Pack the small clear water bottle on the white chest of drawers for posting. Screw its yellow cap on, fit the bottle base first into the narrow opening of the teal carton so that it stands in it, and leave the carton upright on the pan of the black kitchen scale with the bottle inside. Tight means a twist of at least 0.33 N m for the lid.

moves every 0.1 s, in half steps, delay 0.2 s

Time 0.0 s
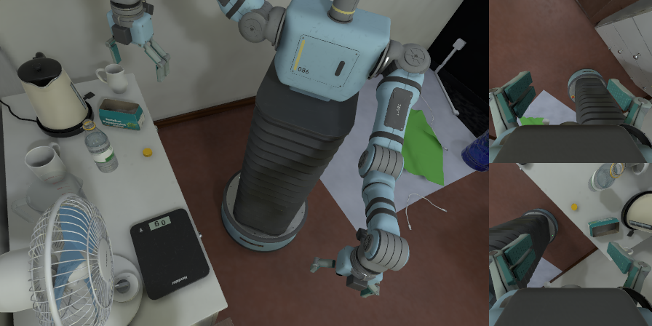C555 R446625405500600500406500533120e462568463 L579681291500600500406500533120e599634347

hold
R500494500 L500496500
R500482500e500484500 L500484500e500484500
R500466500e500468500 L500466500e500466500
R501452501e501454499 L500450500e500454500
R501450501e503450500 L501448501e500454500
R501452501e501452499 L501450501e500456500
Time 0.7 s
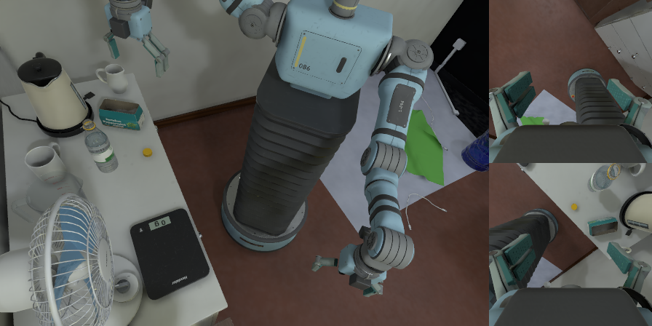C555 R446620405500600500406500533120e462564463 L579676291500600500406500533120e599630347

R500458500e500458500 L500458500e500458500
R500460500e500460500 L500462500e500460500
R500464500e497462500 L500464500e500462500
R500462500e497460500 L500462500e500460500
R500460500e500458500 L500460500e500458500
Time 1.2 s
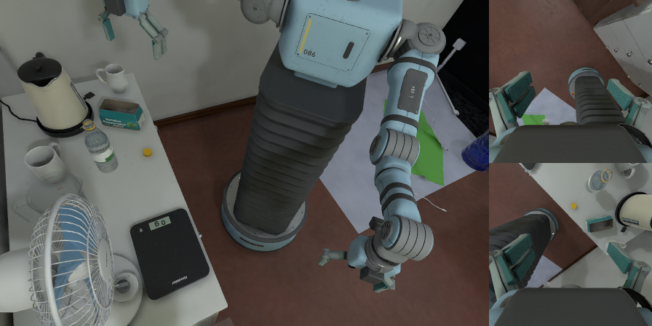C555 R446607405500600500406500533120e463550463 L579662291500600500406500533120e599617347

R500464500e497462500 L500464500e500460500
R503478500e493474501 L501478501e501468501
L501492501
hold
hold
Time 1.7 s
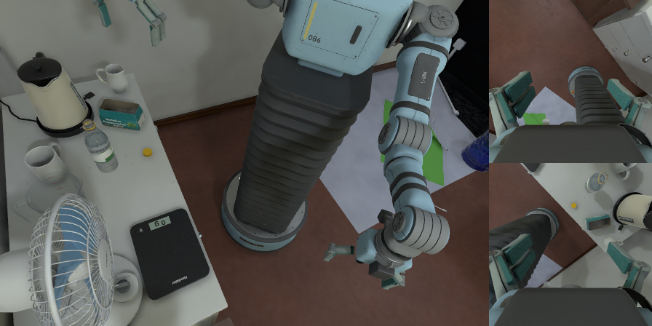C555 R447600405500600500406500533120e462542463 L579655291500600500406500533120e599608347

hold
hold
R499498501
R493508501500502503500
R482526501500504506500
R466548499501506510500
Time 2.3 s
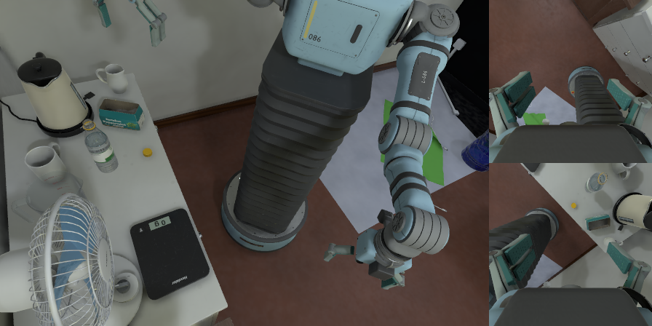C555 R446600405500600500406500534120e461543463 L579656291500600500406500533120e599609347

R452570499501510513500
R443590498500512517500
R441608495497514523500
R444620493494516525500
R448630489489518529500
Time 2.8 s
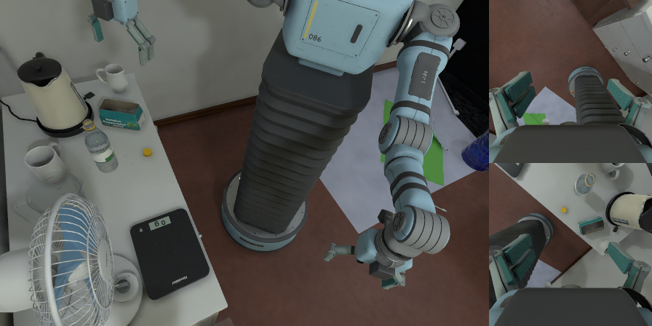C555 R437615405492600501409492540120e455555463 L579656291500600500406500533120e599609347

R458632485482518531500e487634510
R471634478475518532500e500650517
R485624473469520532500e518650522
R499612473465520530500
R512594475461522529500
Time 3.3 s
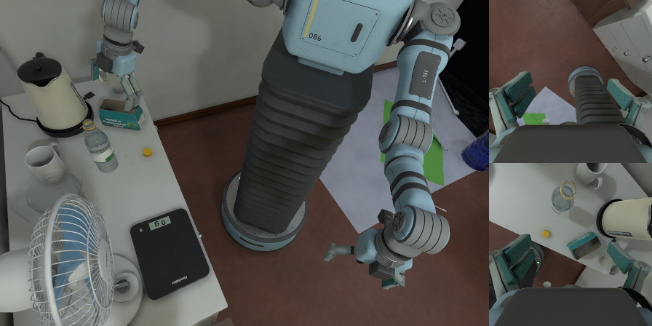C555 R424649402468595493420478556120e451586465 L579655291500600500406500533120e599608347

R523580478460522527500
R532562484458522526500
R536544491458522523500
R538528497461520520500
R535516500467518517500
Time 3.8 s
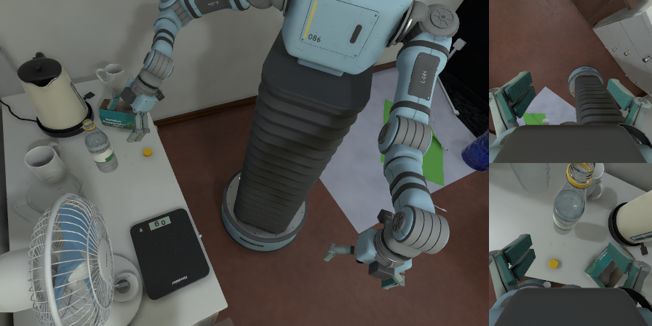C555 R427672396444578473439482577120e464621471 L579655291500600500406500533120e599609347

R531508504473516515500
R524502505478512512500
R518500505486508508500
R511500503491504505500
hold
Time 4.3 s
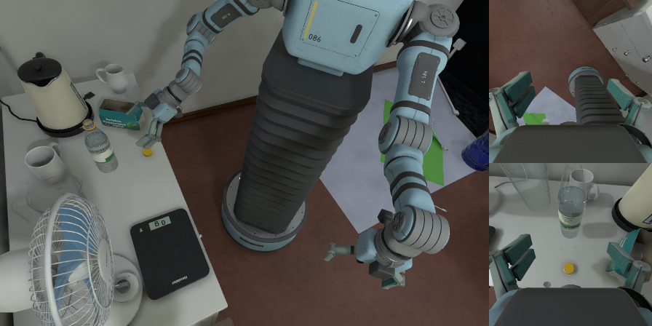C555 R435677396429560464453498588120e482636477 L579655291500600500406500533120e599609347

hold
hold
R486502494500502500493 L500500500
R472506485500502500480
R453510476
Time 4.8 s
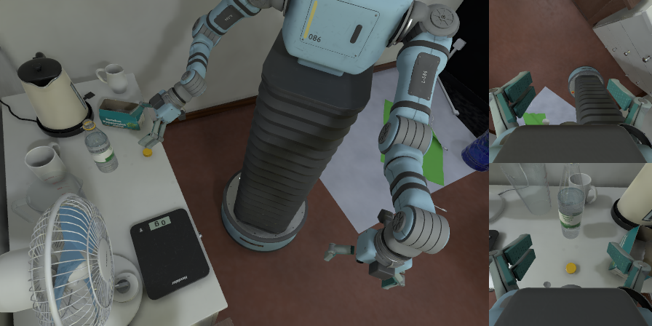C555 R436677397427557463455500589120e485638477 L579655291500600500406500533120e599609347

R437512468500500500485
R432510466
R433508467500500500493
R439506470
R444504473
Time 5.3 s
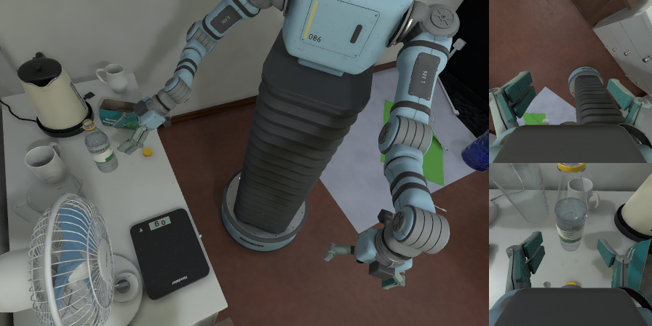C555 R424679390426557464456500590093e480639469 L579655291500600500406500533120e599609347

R458502479
R474500487
R489500494
R496500498500500500497
hold
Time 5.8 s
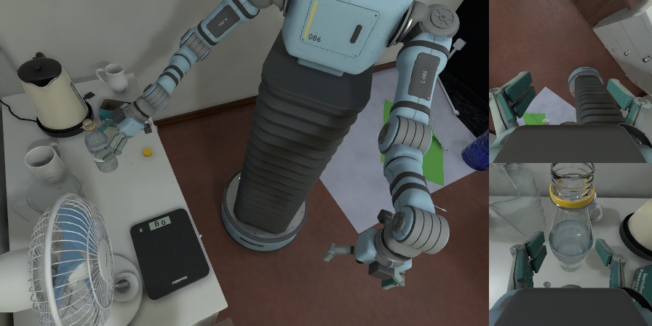C555 R410681384426557464456500590087e477639459 L579656291500600500406500533120e599609347

R501498501500500500469
hold
R500500500
hold
hold
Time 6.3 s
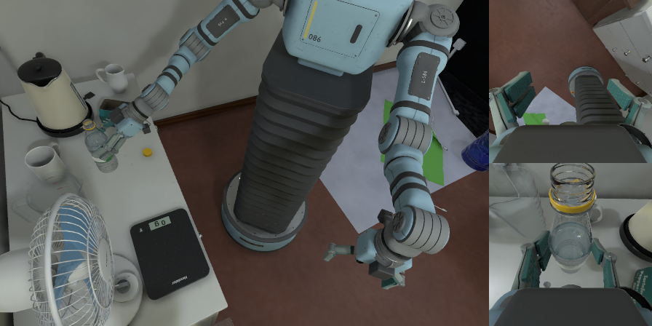C555 R410681384426557464456500590060e477639459 L579655291500600500406500533120e599609347

hold
R500492500500500500492 L496502501500504503500
R503480497500498500500 L491504503501510507500
R509462489500494500500 L487508507502516514500
R522450482500488500500 L484510509501524521495
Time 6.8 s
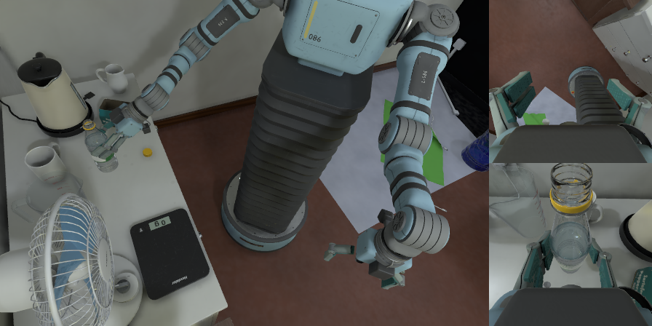C555 R410681384426557464456500590057e476639459 L579656291500600500406500534120e599609347

R543444470499478501500 L480512514501530527500
R563444459499468501500 L477514516501534530495
R581452449499460501500 L475514518499536531500
R591464445499454501500 L475514521499536531500
R599470445499452501500 L475514523498536532500
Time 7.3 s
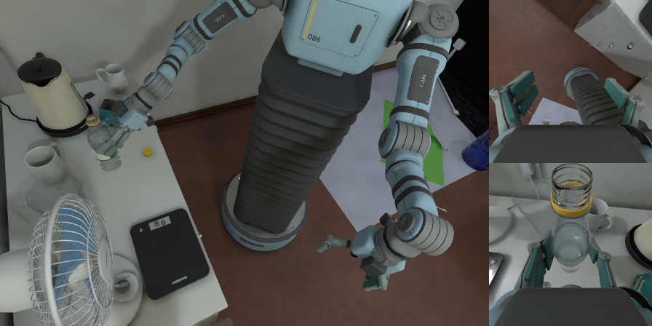C555 R421668377435558452440500580056e472634463 L573659294479598504420480557112e604615348

R600476449500452500500 L475512523496536534495
R603480452499450499500 L475512526496536534500
R607482454497450500500 L477512528495534535500
R607484456497450500500 L476512530493532534500
R612482455497448500500 L478512532492532535495
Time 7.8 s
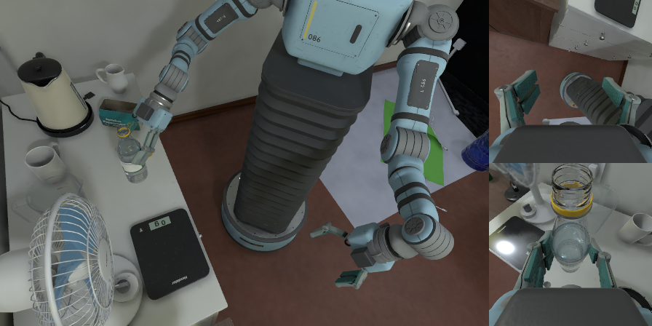C555 R446662363460558429413500549056e476637463 L566662300454588513452463580107e609622351

R613484457499446499500 L478512535492532535500
R611484461499444499500 L478510535493532537500
R611482464499442499500 L478510538492530538500
R611480469499440499500 L479508539489528538497
R614480472497436500500 L480508540488528536500
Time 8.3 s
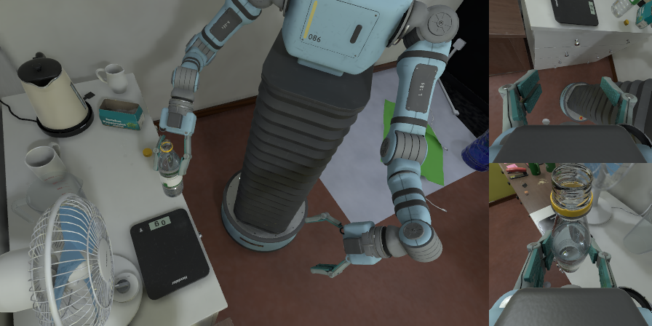C555 R474659352496558419400500505056e483645455 L560665309434571524490460591102e612627354

R617482475497432500500 L480508543489528538500
R615484479499434499500 L479508545488528539500
R614486481499434499500 L480508546486526538500
R615486482497436500500 L480506549486524538500
R614486486497440500500 L480506552486524538500
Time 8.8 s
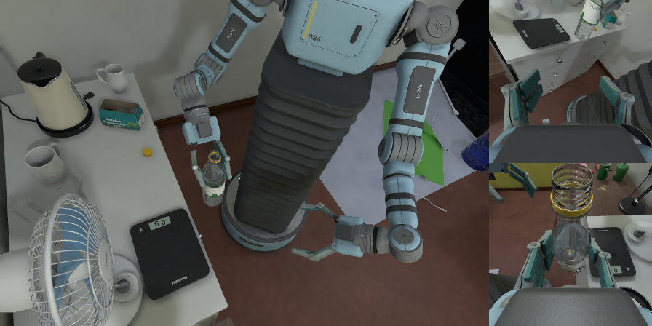C555 R501656346536558427410500456056e491649441 L554668319422552534522472593099e613631357

R605486489499446499500 L482504548488520536500
R591488491499454499500 L485504542488516531500
R564488495499468499500 L489502529492512521500
R541490500500480500500 L494500520495508513500
R520494501500490500500 L497498511498504507500
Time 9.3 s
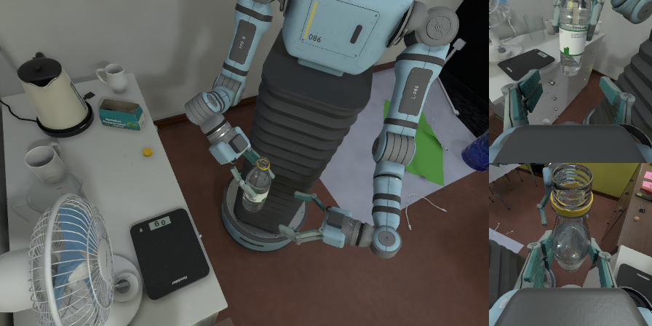C555 R528655342567557453443500418056e506649420 L549669331416530545545495589099e612635361

hold
hold
hold
L491500505
L481500512500500500493
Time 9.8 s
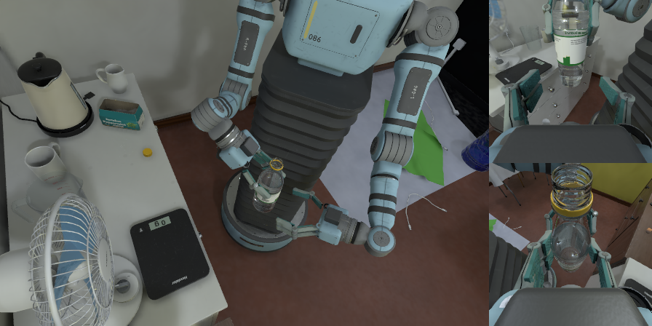C555 R533654342571557460451500413056e510648415 L548669333416526547549500587099e611635361

L464500523
L453500528499500499489
L444498534
L448500532
L460500524
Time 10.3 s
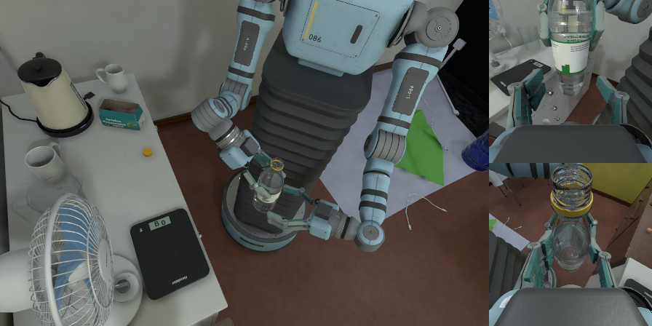C555 R533654342571557460451500413056e510648415 L540669338416527548549500587087e606638367

L474500516
L488498508
L497498503500500500497
hold
L501500501500500500465
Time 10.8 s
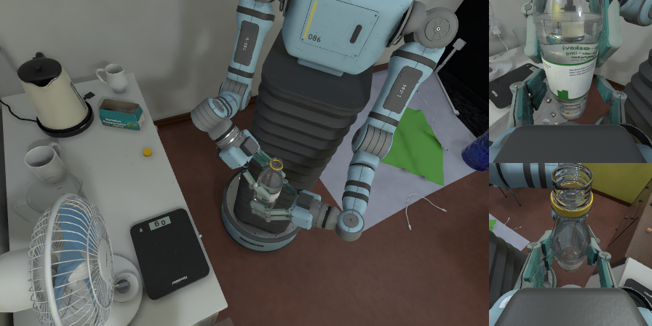C555 R533654342571557460451500413056e510648415 L532669343416527547549500587087e603640370

hold
hold
hold
hold
hold
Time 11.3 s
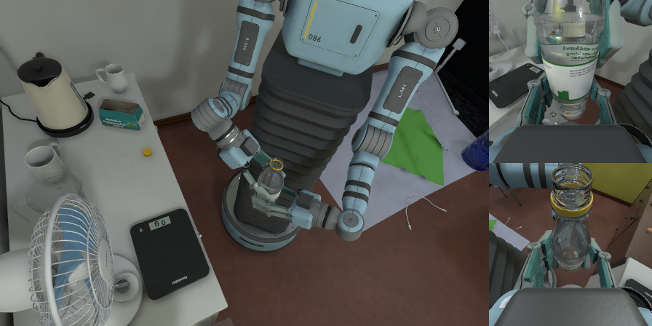C555 R533654342571557460451500413056e510648416 L532669343416527547549500587055e603640370

R500500500500500500510
R500498500499500499506
hold
R500500503
R496502504500500500521
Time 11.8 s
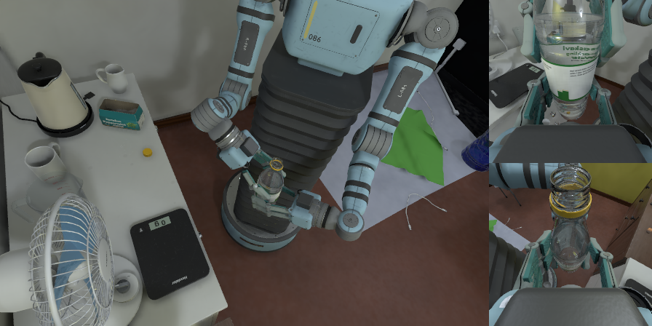C555 R533653341572557460451500413063e510648415 L532670343416527548549500587055e603640370

R491500505
R476500515501500501528
R457500527
R434504538500500503500
R417512546503498506497
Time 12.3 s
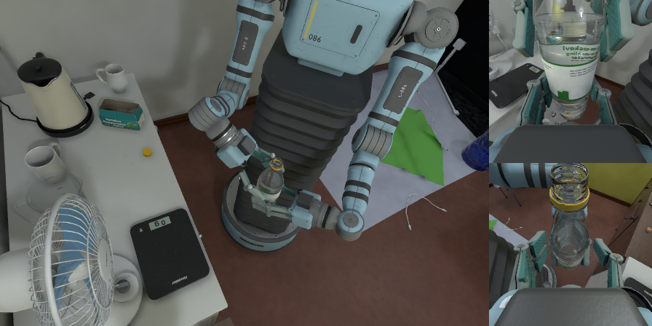C555 R530654344571557460450501413090e505648418 L532670343416527547549500587056e603640370

R409526553507498513490
R404542555512498522500
R402552554515500527491 L500500497
R401554555516500532500 L503504492499498499500
R401554558517500533492 L506514480496492493500
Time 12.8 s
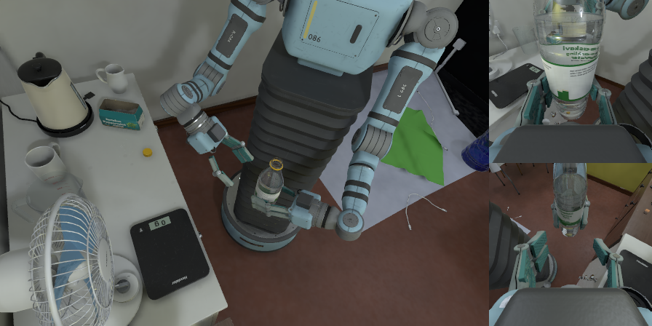C555 R510659355566565463451500413080e488645429 L532670343416527547549500587056e603640370

R399554559517500533500 L509524466493486487500
R399556562520500533491 L511534454492482483500
R398554564520500533500 L513540447492478480500
R398552564519500534494 L514542442492476477500
R396550565519500534500 L516542441489476477500
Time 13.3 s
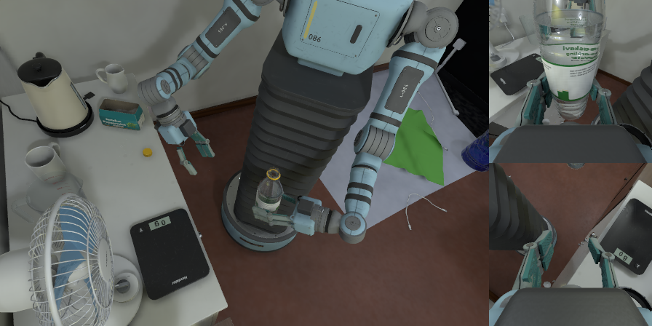C555 R484673369546585474451500413059e476640439 L534675336415535539542499591056e604638368

R398548566517502533500 L514542442489478477500
R396548568519502534500 L514544442491476479505
R400546566517500533500 L514542442491476479500
R403542564519500532500 L516540444491478479500
R421534556515502527500 L513532452491482481500
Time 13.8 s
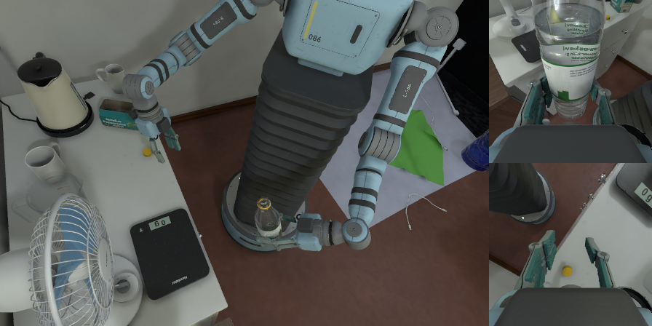C555 R455687388518598490451500413053e470634449 L537687320418555517521500598056e604634363

R444524542512502522500 L509522466493486487500
R467514526508500514500 L505512482496492493500
hold
hold
hold
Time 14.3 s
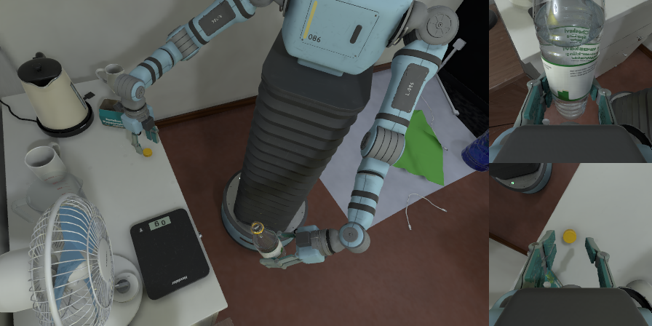C555 R440693398501600499450500413053e469633451 L539694311424564505509503599056e602630359

R499500501
hold
hold
R501498501
hold
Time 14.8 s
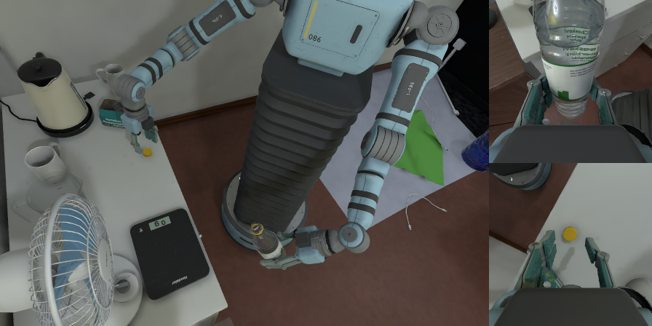C555 R439694398500600500450500413053e469633451 L539694311424565505509504600056e602630359

L503496500
hold
hold
hold
R500512503
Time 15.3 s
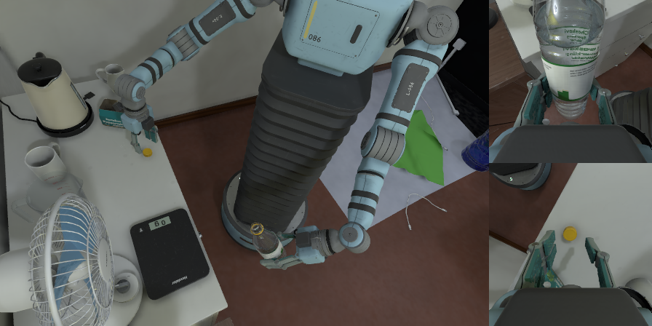C555 R439694398500600500450500413053e469633451 L539694311424565505509504600056e602630359

R500526503
R500536503
R500540503
R500534503
R501522501
